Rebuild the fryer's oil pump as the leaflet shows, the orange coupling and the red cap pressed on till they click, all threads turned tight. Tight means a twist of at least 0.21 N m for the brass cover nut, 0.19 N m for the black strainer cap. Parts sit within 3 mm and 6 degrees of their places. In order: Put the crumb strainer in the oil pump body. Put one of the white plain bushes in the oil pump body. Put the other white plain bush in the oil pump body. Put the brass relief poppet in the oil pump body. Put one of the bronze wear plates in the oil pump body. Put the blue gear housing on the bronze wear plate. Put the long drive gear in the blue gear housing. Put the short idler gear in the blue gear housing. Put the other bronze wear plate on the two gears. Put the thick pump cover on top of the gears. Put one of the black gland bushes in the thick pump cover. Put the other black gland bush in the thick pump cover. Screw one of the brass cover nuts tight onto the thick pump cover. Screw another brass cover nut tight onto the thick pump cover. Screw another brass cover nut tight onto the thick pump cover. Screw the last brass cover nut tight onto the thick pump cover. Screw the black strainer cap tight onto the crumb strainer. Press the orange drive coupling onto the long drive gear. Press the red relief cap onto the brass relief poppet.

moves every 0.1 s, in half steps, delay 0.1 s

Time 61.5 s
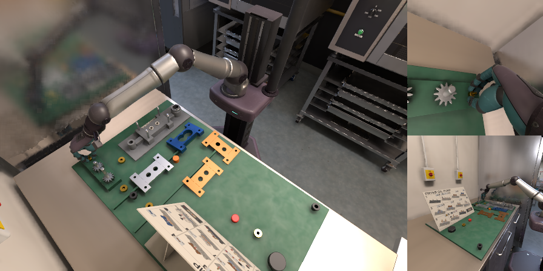C553 R388692366499600500405499467008t515532624i524555626m506556626r490540566l479539560e482617431

R503502502t500505499i499496499m500498499l500500499
Rt501509497i499495498m500497498r500500497l501500497
Rt501511497i499494498m500496498
R503498502t501511497i498492497m500494497r500500497l501501497
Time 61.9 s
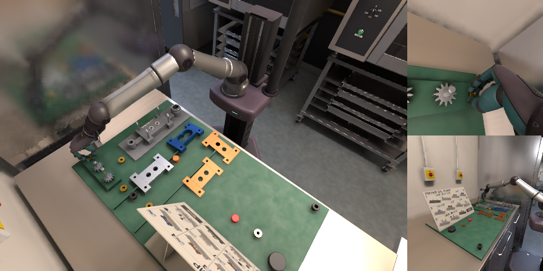C553 R388692366499600500405500467006t515534624i524554626m506555625r490540564l479539558e482617431

R502494501r500500497l501500497
R502490501r500500497
R502484501i498493498r500500497l500500498
hold
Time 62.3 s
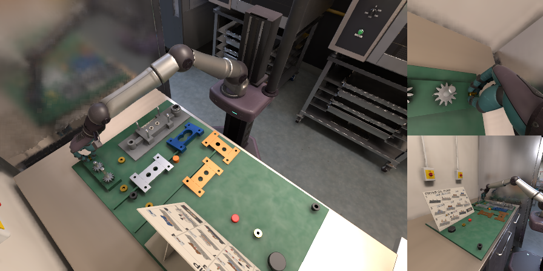C553 R388691366500600500406500467006t515534624i524554626m507555625r491540561l480539555e482617431

Rr500501497l500501498
hold
hold
Rr499501499l500501499
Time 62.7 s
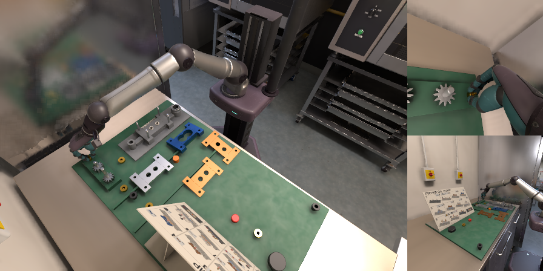C553 R388690366500600500406500467006t515534624i524554626m507555625r491540558l479540552e482617431

hold
R503486502
R506466505r500501499l500501499
R527448513
R564440529
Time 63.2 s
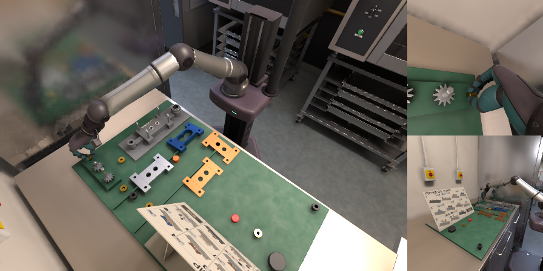C553 R388687367500600500406500467006t515533624i524553626m507555625r490541557l478541551e483614432

R602444545t502511497r500502499
R629450556e597384554
R641460563
R645470563
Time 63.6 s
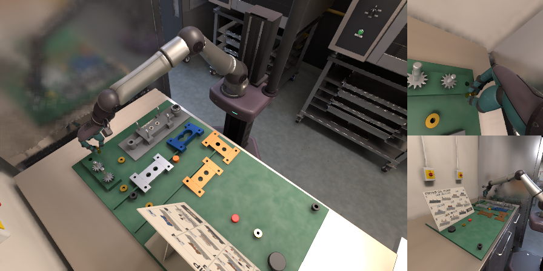C553 R404679373499600500405499467006t515534624i524553626m507555625r490543556l478542551e498597439

R633482559
R611496550
R576504536
R543504520
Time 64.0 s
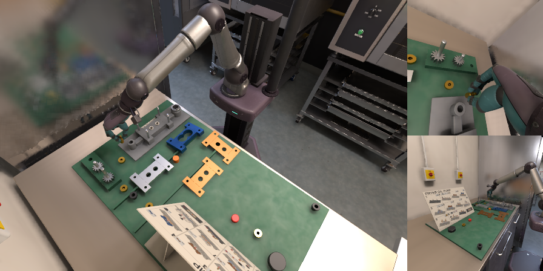C553 R424676382499600500405499467006t515534624i524553626m507555625r490543556l478542551e512586446

hold
hold
hold
hold
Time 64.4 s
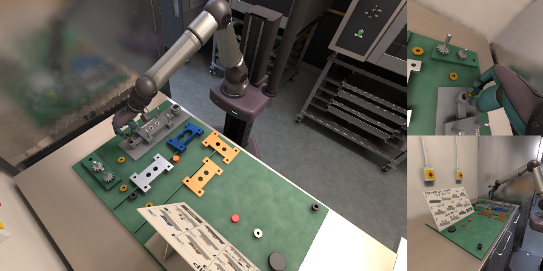C553 R428676384500600500406500467006t515534624i524553626m507555625r490543556l478542551e514585447

R500504503
R499510502
R499520502
R500526500
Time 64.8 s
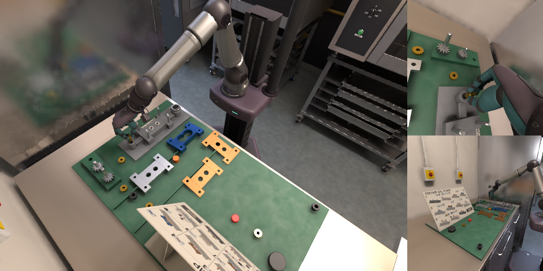C553 R428678384500600500405500467006t515534624i524553626m507555625r490543556l478542551e513586447

R500530500
R502532501
R500526503
R500518503
